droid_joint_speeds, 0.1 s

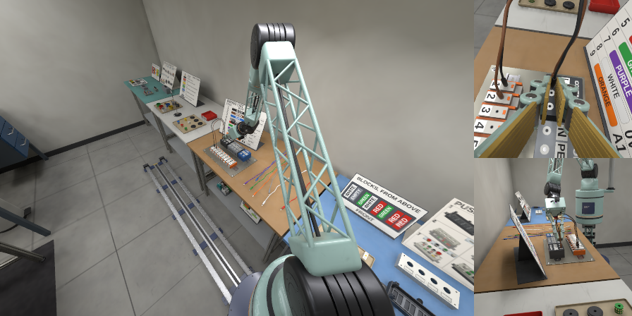R joints 13 58 100 126 31 -155, 1032 -83 114, 68 28 -68, 37 -93 -1, 8. Torso joints 227. Base. Head -20 44. Camera 58 182 861, 67 -25 -70, -34 -94 0

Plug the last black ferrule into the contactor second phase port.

[0.00, 0.00, 0.00, 0.00, 0.00, 0.00, 1.00, 0.000, 0.000, 0.000, 0.00, 0.00, 0.00]
